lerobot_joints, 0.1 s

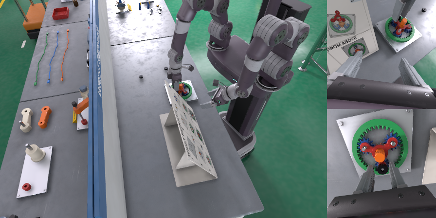R joints -4 20 32 112 0 15 22, 372 -168 67, 1 0 -100, 32 95 0, 37. L joints 0 -3 59 123 118 45 1, 315 49 113, 33 -62 -71, -88 -47 0, 90. Torso joints 701. Base. Camera 872 593 974, -30 -56 -77, -85 52 -4
{"right_j1.pos": -3.9, "right_j2.pos": 20.5, "right_j3.pos": 32.3, "right_j4.pos": 111.7, "right_j5.pos": 0.0, "right_j6.pos": 14.9, "right_j7.pos": 22.4, "right_grip.pos": 40, "left_j1.pos": -0.1, "left_j2.pos": -2.8, "left_j3.pos": 59.2, "left_j4.pos": 123.3, "left_j5.pos": 117.9, "left_j6.pos": 44.8, "left_j7.pos": 0.7, "left_grip.pos": 96, "t1.pos": 701.4, "forward.pos": 0.0, "left.pos": 0.0, "turn_left.pos": 0.0}

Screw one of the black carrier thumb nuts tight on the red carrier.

{"right_j1.pos": -4.1, "right_j2.pos": 20.4, "right_j3.pos": 32.3, "right_j4.pos": 111.7, "right_j5.pos": -0.6, "right_j6.pos": 14.9, "right_j7.pos": -4.1, "right_grip.pos": 40, "left_j1.pos": -0.2, "left_j2.pos": -2.9, "left_j3.pos": 59.2, "left_j4.pos": 123.3, "left_j5.pos": 117.9, "left_j6.pos": 44.8, "left_j7.pos": 0.7, "left_grip.pos": 96, "t1.pos": 701.4, "forward.pos": 0.0, "left.pos": -0.1, "turn_left.pos": 0.0}
